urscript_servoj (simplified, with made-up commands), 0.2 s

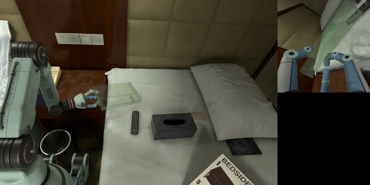R joints 1 40 131 -117 87 5, 425 -229 673, 43 -90 -10, -4 9 -100, 28, tips 0 -36 147, 6 14 140, -6 13 140. Torso joints 17. Base. Camera -297 -386 1444, 70 -9 -71, -6 -100 7
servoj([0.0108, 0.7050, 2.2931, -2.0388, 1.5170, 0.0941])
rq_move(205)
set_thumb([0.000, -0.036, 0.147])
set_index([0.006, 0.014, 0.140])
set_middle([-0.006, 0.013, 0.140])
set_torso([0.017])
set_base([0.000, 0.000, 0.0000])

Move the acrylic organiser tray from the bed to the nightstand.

servoj([0.0475, 0.5112, 2.3633, -2.0557, 1.3620, -0.0122])
rq_move(232)
set_thumb([0.000, -0.002, 0.131])
set_index([-0.010, -0.007, 0.124])
set_middle([0.010, -0.007, 0.124])
set_base([0.000, 0.000, 0.0001])
